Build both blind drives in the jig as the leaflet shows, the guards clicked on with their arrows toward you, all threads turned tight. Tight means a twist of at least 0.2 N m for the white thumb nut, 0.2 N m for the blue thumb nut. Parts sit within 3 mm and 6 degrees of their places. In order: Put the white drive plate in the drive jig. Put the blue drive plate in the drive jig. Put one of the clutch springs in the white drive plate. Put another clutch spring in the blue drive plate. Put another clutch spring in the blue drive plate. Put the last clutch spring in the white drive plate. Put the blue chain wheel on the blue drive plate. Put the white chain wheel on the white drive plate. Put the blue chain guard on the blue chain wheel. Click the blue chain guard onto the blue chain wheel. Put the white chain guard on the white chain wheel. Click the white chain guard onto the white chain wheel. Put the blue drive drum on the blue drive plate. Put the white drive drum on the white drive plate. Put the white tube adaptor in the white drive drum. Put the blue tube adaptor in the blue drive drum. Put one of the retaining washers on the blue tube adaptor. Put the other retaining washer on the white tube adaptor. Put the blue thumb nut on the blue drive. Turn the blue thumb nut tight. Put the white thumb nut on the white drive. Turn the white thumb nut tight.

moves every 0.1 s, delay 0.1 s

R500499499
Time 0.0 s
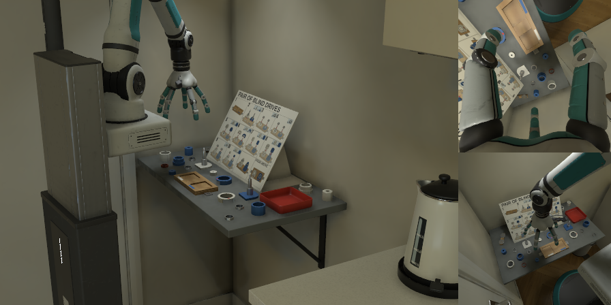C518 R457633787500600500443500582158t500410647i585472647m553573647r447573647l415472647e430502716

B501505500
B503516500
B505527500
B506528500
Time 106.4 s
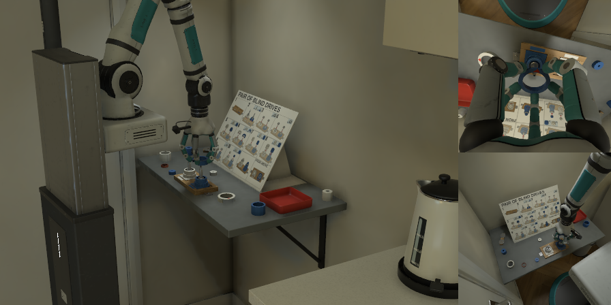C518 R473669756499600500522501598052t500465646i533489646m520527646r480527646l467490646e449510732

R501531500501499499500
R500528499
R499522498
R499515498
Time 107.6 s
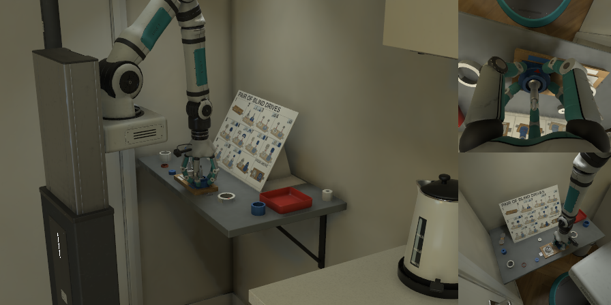C518 R473686756500600500521500598052t500465646i533490646m520527647r480527646l467489646e461523744

Rt500500499i499500500m500499500r501500500l501500500
Rt500499500i501500500m500501500r500501500l499500500
Rm501501500r500501500
Rt500499501i501500500r499501500l499500500
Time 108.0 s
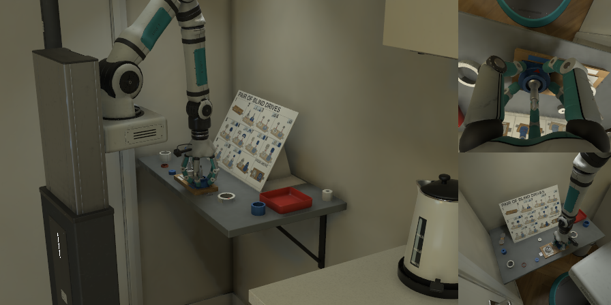C518 R473686756500600500521500598056t500463646i534489647m521529647r479529647l466489646e461523744

Rt500499500m501501500l499500500
Rt500496500i504499500m502503500r497503500l496499500
Rr498503500
Rt500498500i503499500m502503500r498503500
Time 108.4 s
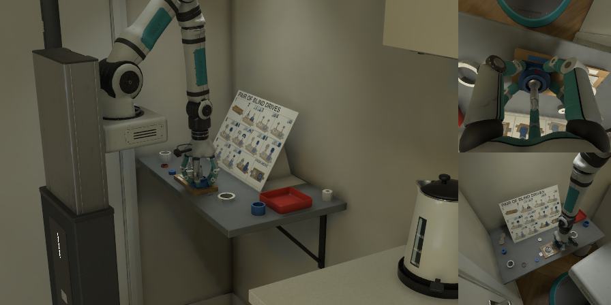C518 R473686756500600500521500598061t500460646i537489647m522531647r477531647l463488647e461523744

Ri502499500m502503500
R500498498
R500494498r499501500l499500500
R499491498t500499500
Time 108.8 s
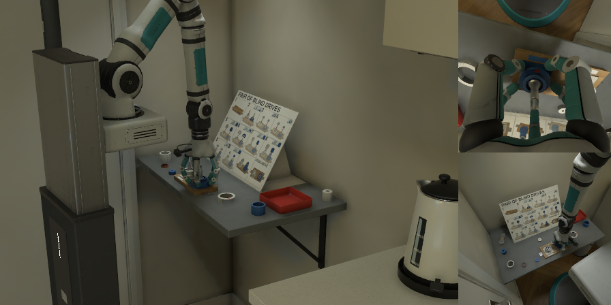C518 R474685756500600500521500598065t500460646i539488647m524533647r476532647l462488647e460522743

R499491498
R499494498
R500497498
hold
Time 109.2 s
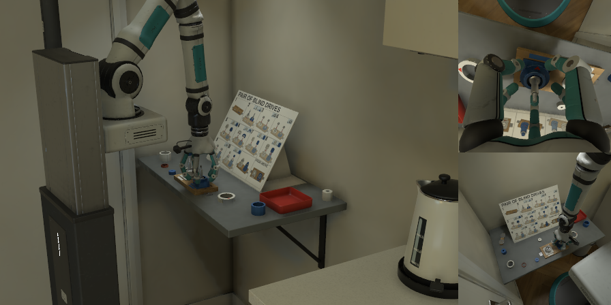C518 R473683756500600500521500598066t500459647i539488647m524533647r476533647l461488647e459520741

hold
hold
Rt500503500i496501500m497496500r502497500l503501500
Rt500507500i495501500m497495500r503496500l505501500
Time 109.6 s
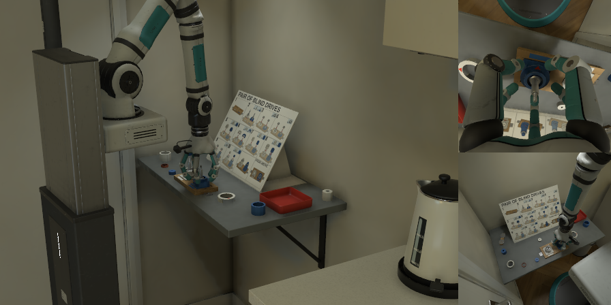C518 R473683756500600500521500598065t500459647i538488647m524533647r476533647l461488647e459520741

Rt500510500m496495500r503496500
Rt500505500i495501500m496495500r503496500l505501500
Rt500504500i495502500m497496500r503496500l505502500
Ri495502500r503496500l505502500
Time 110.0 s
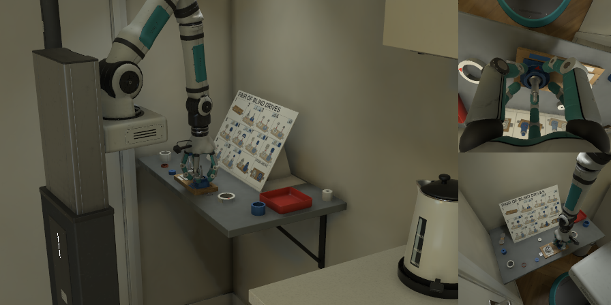C518 R473683756500600500521500598051t500467647i533489647m520527647r480528647l467489647e459520741

Rt500508498i491503497m494491496r506492497l509503497
Rt500501500i499500500m499499500r501499500l501500500
R500501499l500500501
R500504499l498499501
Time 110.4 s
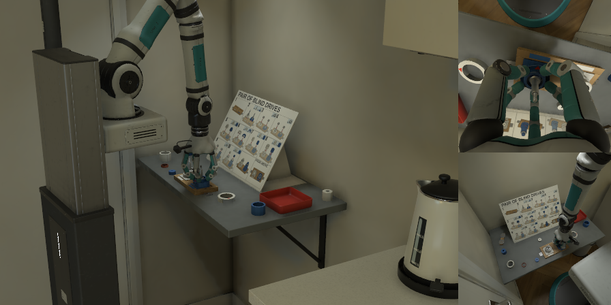C518 R473683756500600500521500598043t500471646i528491646m517523646r482524646l472491646e459520742

R499507499
R499510498i501500501
R500513498
R500516498m502503501
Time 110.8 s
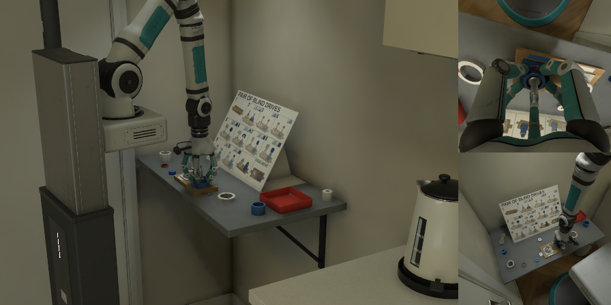C518 R473684756500600501521499598043t500469646i528490645m516523645r481524645l471490646e460521742

R500517498i502501502m503503502
Ri503501503m503504502r501503502l500501501
R500514498t500503499i500502501m500499500r502500500l504502499
R500509498t500508497i493504498m495493497r506494497l510504496
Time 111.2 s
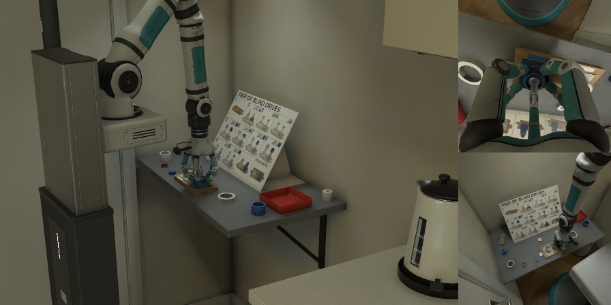C518 R473684756500600501521499598043t500470646i528490644m517523645r481524645l471490646e460521742

R500504498t500513495i486506495m491487494r510488494l517506493
R500500498t500512495i485506494m491487494r510487494l518506492
R500497498t500507497i494502498m494492497r505493497l513504495
Rt500505498i497501499m496495498r503496499l510503496
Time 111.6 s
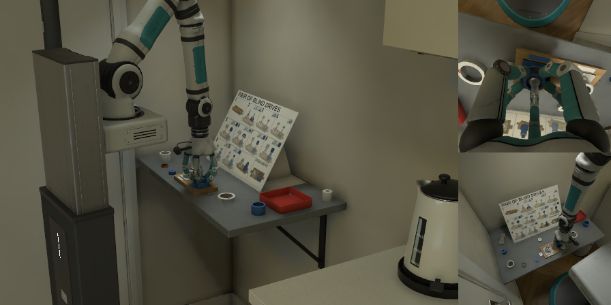C518 R473684756500600500521500598036t500473645i524492644m515521644r484521644l471491646e459521742

Rt500503499i500500501m498498499r501499500l507502497
Rt500501499i502499500m499499499r500500501l505501498
Rt500500499i502499501m499500500r499501500l503501499
Rt500499500m499500500l502500499
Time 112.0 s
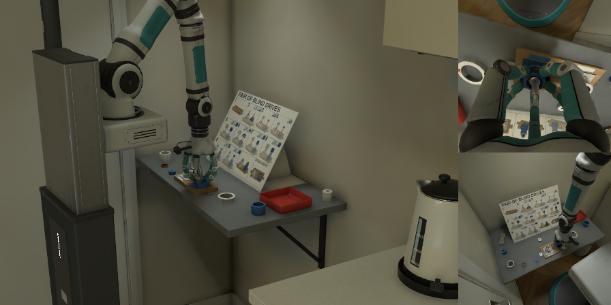C518 R473684756500600500521500598038t500473645i527491645m516522645r484522645l472491646e459521742

Rt500500501i499500500m499500500l500501500
Rm500499500r501500500l498500501
Rt500499500i499500500m500500499r501500500
Ri501500500m501500500r500501500l497499500
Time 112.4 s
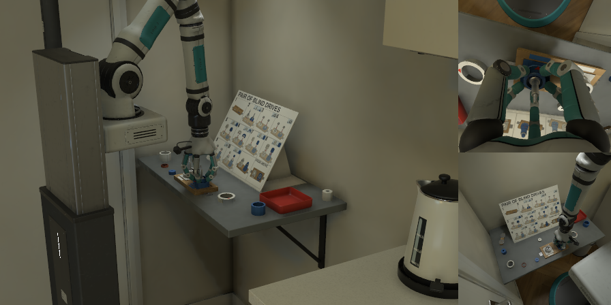C518 R473683756500600500521500598039t500472646i526491645m516522645r484523645l472491646e459521742

Rm501501500r499501500
Rt500497500i503499500m502503500r498503500l496498500
R499499499t500492501i507498501m504506501r495506501l493497501
Rt500488501i511496501m507510501r493509501l490496501
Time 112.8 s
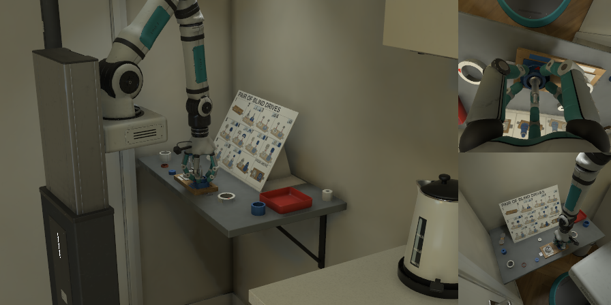C518 R473683756500600500521500598046t500468646i529490645m518525645r482525645l468490646e459521742

Ri510497501r494508501
Ri507498501m505506501r496506501
hold
R500500499t500499500
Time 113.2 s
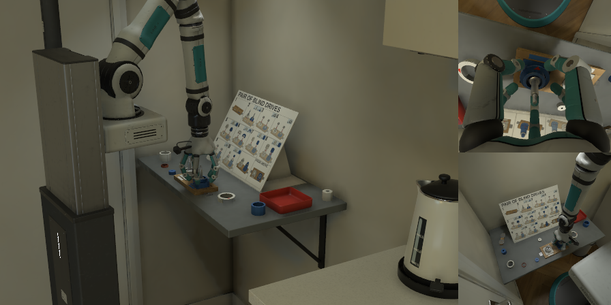C518 R473683756500600500521500598066t500459646i539487646m524533646r476533646l460487647e459521742

R500504499i501500500m501501500
R500507499
R500506498m500501500
R500503498
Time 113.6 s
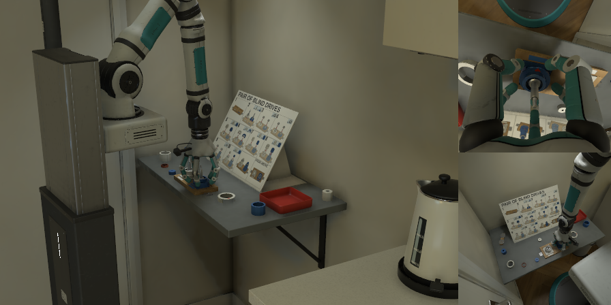C518 R473686756500600500521500598067t500458646i539487646m525534646r476534646l460487647e461523743

R500501499
hold
hold
hold
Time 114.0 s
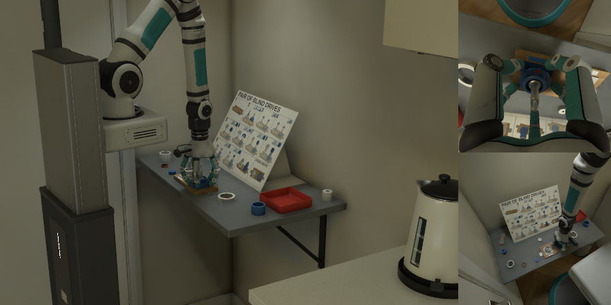C518 R473686756500600500521500598067t500458646i539487646m524534646r476534646l460487647e461523744

hold
Rt500503500i497501500m498497500r502498500l503501500
Rt500505500i496501500m497496500r502496500l505502500
Ri496501500r502496500
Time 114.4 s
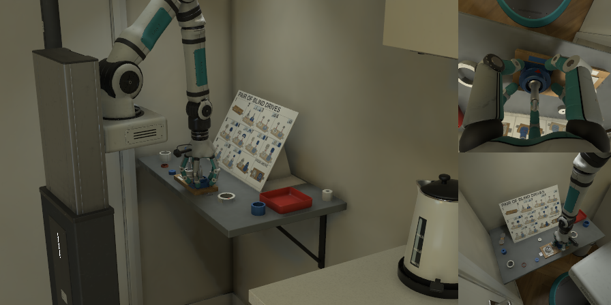C518 R473686756500600500521500598063t500461646i538488646m523532646r477532646l462487647e461523744

Rt500505500i496501500m497496500r502496500l505502500
Rt500505500i496501500m497496500r503497500l505502500
Rt500505500i496501500m497496500r503497500l505502500
Rt500499500i499501500m501500500r503497500l505502500
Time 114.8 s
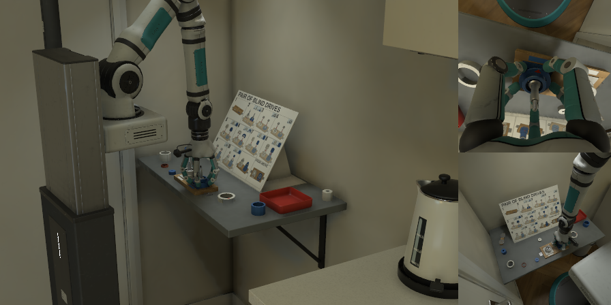C518 R473686756500600500521500598055t500465647i534489647m521529647r479529647l467489647e461523744

Rt500503499i496501499m498496499r502497499l504501499
Rt500506498i492503497m495492497r505493497l508502497
Rt500510496i487504495m491489495r507490495l512504495
hold
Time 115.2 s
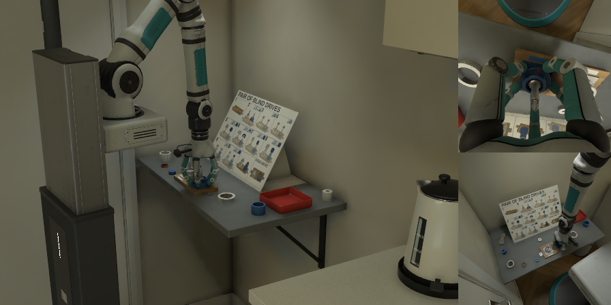C518 R473686756500600500521500598052t500466646i534489646m520528647r480527646l468490647e461523744

R500497498
R500496498m493489495
hold
hold
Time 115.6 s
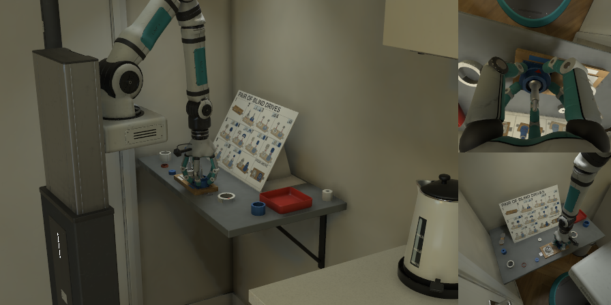C518 R473685756500600500521500598052t500466646i533489646m520528646r480527646l468490647e461522743

hold
hold
hold
R499501499
